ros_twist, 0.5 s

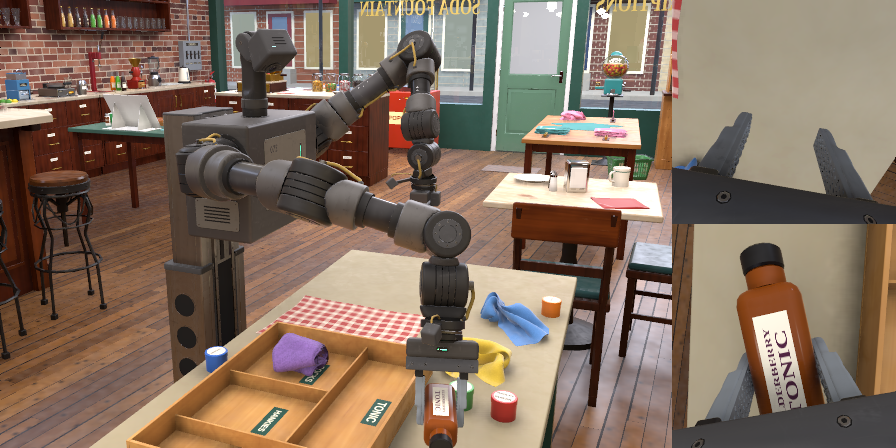R 664 -513 88, 10 -36 -93, -96 -27 0, 50. L 412 238 163, 0 0 -100, -7 100 0, 59. Base. Camera 883 -1427 657, -38 88 -26, 92 40 0

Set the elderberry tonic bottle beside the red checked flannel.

right_twist: {linear: {x: -0.073, y: 0.133, z: 0.064}, angular: {x: 0.00, y: 0.00, z: -0.01}}
right_gripper: {position: 0.034}
left_twist: {linear: {x: 0.000, y: 0.000, z: 0.000}, angular: {x: 0.00, y: 0.00, z: 0.00}}
left_gripper: {position: 0.059}
cmd_vel: {linear: {x: 0.000, y: 0.000}, angular: {z: 0.000}}
